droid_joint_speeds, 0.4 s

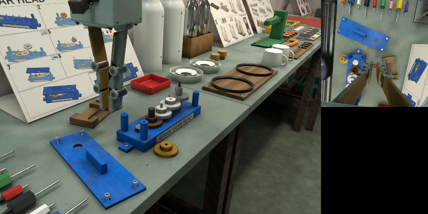R joints -23 66 74 0 41 -68, 894 369 72, -2 -1 -100, 100 2 -2, 14. Torso joints 233. Base. Camera 464 774 331, 53 -73 -42, -80 -60 4

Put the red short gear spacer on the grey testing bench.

[0.00, 0.09, -0.04, 0.00, -0.05, 0.00, 0.95, 0.000, 0.000, 0.000, 0.000]
